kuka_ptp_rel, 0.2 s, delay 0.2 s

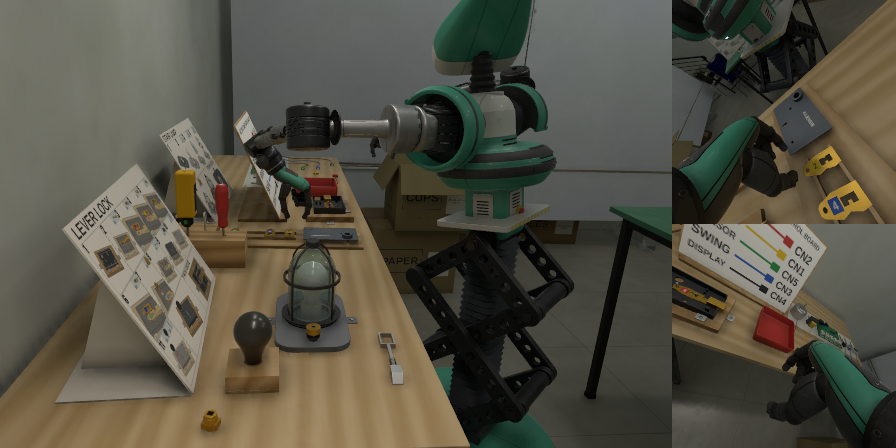R joints -34 116 35 108 102 -38 4, 538 -267 158, 1 0 -100, 87 49 1, 34, tips 15 13 125, 15 80 126, 6 44 74, -10 40 66, -21 39 59. L joints 102 60 -108 87 128 -88 -116, 440 275 62, 3 -3 -100, 72 69 0, 19, tips 15 -23 124, 15 -71 126, 6 -43 74, -10 -40 66, -22 -39 60. Torso joints 223. Base. Camera -545 1264 488, 61 -73 -31, -76 -65 4

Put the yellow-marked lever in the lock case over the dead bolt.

R: PTP_REL {A1 0.04, A2 -0.03, A3 -0.02, A4 0.05, A5 -0.04, A6 -0.01, A7 0.03}
R: GRIP(34.3)
L: PTP_REL {A1 -1.27, A2 0.24, A3 -0.10, A4 -0.59, A5 -0.55, A6 0.67, A7 -1.26}
L: GRIP(19.5)
